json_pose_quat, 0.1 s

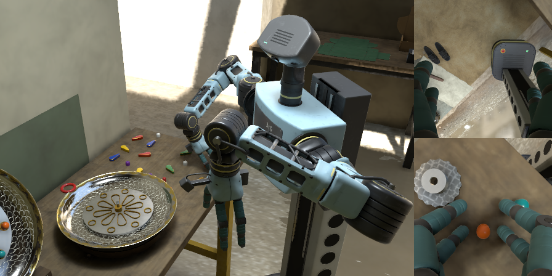R 183 -362 23, -44 -4 -90, -8 100 0, 36, tips 19 -26 131, 19 26 131, -19 26 131, -19 -26 131. L 352 324 335, 0 0 -100, 0 -100 0, 112, tips 19 66 131, 19 -66 131, -19 -66 131, -19 66 131. Base. Camera 567 944 919, -24 -83 -50, -96 27 1
{"right": {"position": [0.183, -0.362, 0.023], "rotation": [0.224, 0.041, -0.974, 0.010], "gripper": 0.036, "thumb": [0.019, -0.026, 0.131], "index": [0.019, 0.026, 0.131], "middle": [-0.019, 0.026, 0.131], "ring": [-0.019, -0.026, 0.131]}, "left": {"position": [0.352, 0.324, 0.335], "rotation": [0.000, 1.000, 0.000, -0.001], "gripper": 0.112, "thumb": [0.019, 0.066, 0.131], "index": [0.019, -0.066, 0.131], "middle": [-0.019, -0.066, 0.131], "ring": [-0.019, 0.066, 0.131]}, "base": [0.000, 0.000, 0.000]}

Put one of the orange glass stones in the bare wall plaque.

{"right": {"position": [0.182, -0.363, 0.024], "rotation": [0.225, 0.041, -0.973, 0.010], "gripper": 0.026, "thumb": [0.019, -0.021, 0.131], "index": [0.019, 0.021, 0.131], "middle": [-0.019, 0.021, 0.131], "ring": [-0.019, -0.021, 0.131]}, "left": {"position": [0.352, 0.323, 0.335]}}
